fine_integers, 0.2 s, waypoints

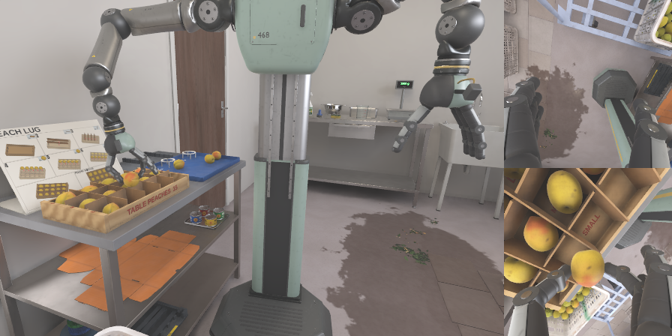R 263 -473 127, -11 17 -98, -51 83 20, 43, tips 0 -32 145, 23 80 145, 0 29 146, -23 80 144. L 431 365 304, 0 0 -100, 0 -100 0, 126, tips 0 76 145, 23 -74 147, 0 -74 147, -23 -74 147. Base. Camera 1098 89 421, -95 -17 -27, -18 98 2
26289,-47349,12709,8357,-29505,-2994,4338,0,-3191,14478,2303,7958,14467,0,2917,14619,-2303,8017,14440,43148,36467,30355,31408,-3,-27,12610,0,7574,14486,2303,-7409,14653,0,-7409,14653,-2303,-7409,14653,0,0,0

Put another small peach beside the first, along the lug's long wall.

28011,-47750,9611,8361,-29497,-2938,2875,0,-1888,14191,2303,7946,14474,0,955,14115,-2303,7985,14456,43156,36470,30346,31404,-2,-12,12610,0,7576,14485,2303,-7410,14652,0,-7410,14652,-2303,-7410,14652,10,6,2
